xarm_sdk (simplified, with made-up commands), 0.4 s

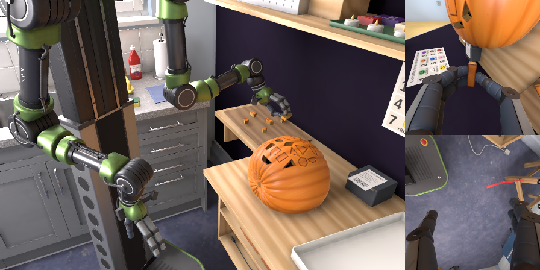R 257 -203 67, 31 -6 -95, 94 -14 31, 126, tips 0 -75 146, 12 74 147, -12 74 147. L 395 513 208, 89 -19 -41, -36 27 -89, 9, tips 0 12 145, 12 -15 146, -12 -15 146. Base. Camera 728 -599 778, -48 71 -52, 84 55 -1
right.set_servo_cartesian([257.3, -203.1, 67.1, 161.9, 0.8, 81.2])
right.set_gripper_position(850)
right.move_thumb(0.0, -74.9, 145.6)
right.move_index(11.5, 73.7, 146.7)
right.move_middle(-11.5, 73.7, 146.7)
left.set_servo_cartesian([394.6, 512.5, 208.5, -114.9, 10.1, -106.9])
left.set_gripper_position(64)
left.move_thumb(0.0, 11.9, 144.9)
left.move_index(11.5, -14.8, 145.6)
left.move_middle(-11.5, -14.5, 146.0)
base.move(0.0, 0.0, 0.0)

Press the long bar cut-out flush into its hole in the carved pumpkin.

right.move_index(11.5, 73.6, 146.8)
right.move_middle(-11.5, 73.6, 146.8)
left.set_servo_cartesian([437.3, 471.3, 220.1, -131.4, 19.8, -148.8])
left.set_gripper_position(0)
left.move_thumb(0.0, 5.1, 142.1)
left.move_index(11.5, -8.8, 143.3)
left.move_middle(-11.5, -7.3, 143.5)
base.move(0.0, -0.2, 0.0)
